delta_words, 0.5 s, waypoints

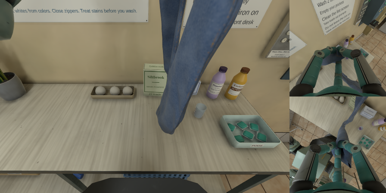R 114 -89 260, -22 94 25, 97 23 3, 2, tips 0 -11 145, 9 1 147, -6 4 147. L 116 -88 485, 57 53 63, 82 -41 -39, 1, tips 0 5 146, 4 -7 146, -13 -4 144. Base. Head 0 42. Camera 1449, 0 67 74, 100 0 0

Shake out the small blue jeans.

R right 23 down 6 away 9 tipaway 1 tipright 2 open 37t500527482i463483466m536479464 L right 22 down 5 away 1 tipaway 9 cw 7 tipleft 8 open 34t500471478i467523466m531515476 B500500500
